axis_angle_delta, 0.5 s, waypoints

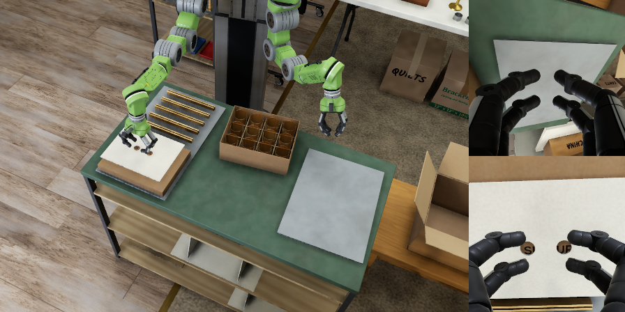R 723 -236 88, 15 -4 -99, -21 -98 0, 43, tips 19 -30 131, 18 30 131, -18 30 131, -18 -30 131. L 498 493 151, 34 24 -91, 1 97 26, 16, tips 18 16 147, 18 -16 147, -18 -16 146, -18 16 147. Base. Camera 1719 337 1482, -60 -11 -79, -23 97 3

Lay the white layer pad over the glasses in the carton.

right position: 0.2 0.1 -4.4; rotation: 0.76 0.17 0.63 0.5; gripper: 4.3; thumb: 0.0 0.0 0.0; index: 0.0 0.0 0.0; middle: 0.0 0.0 0.0; ring: 0.0 0.0 0.0
left position: 0.0 -0.1 0.0; gripper: 1.6; thumb: 0.0 0.0 0.0; index: 0.0 0.0 0.0; middle: 0.0 0.0 0.0; ring: 0.0 0.0 0.0
base: 0.0 0.0 0.0
